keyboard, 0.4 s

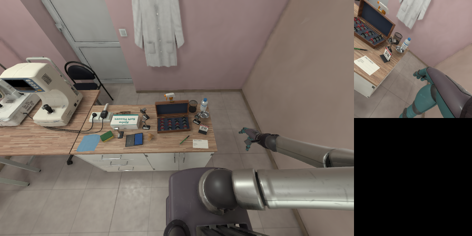R 426 747 359, 0 100 0, -5 0 100, 96, tips 15 -12 123, 21 106 124, 4 106 125, -13 107 122, -28 104 102. Base. Head -3 54. Camera 1006, 0 81 58, 100 0 0

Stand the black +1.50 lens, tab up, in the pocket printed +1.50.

B 0 124 0.0
